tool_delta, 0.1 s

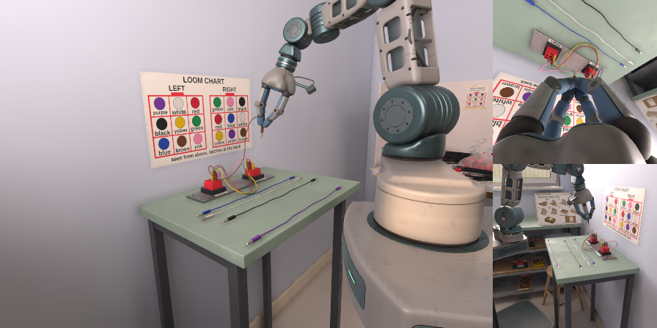R 56 46 836, -38 92 7, -77 -27 -58, 2, tips 0 -9 160, 10 0 161, 0 11 160, -11 0 161. Base. Camera 1120, -1 22 98, 100 4 0

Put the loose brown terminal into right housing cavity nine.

R460459515498506485498t500510495i485500492m500486493r515500492 B500500500
